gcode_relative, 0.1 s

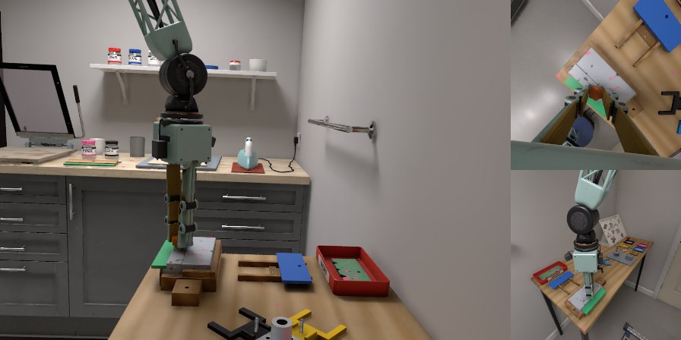R 704 300 88, 0 0 -100, 59 -81 0, 35. Base. Camera 834 -568 368, 3 99 -15, 100 -3 4

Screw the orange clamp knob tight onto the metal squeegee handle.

G91 G1 X0.0 Y-0.9 Z0.0 A0.0 B0.0 C0.5 S48.4
